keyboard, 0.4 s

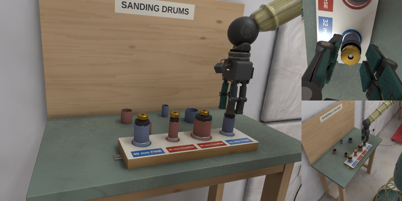R 271 195 683, 0 100 -1, -16 1 99, 40. Camera 1180, 1 27 96, 100 -5 0

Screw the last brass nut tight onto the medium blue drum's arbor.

> q44
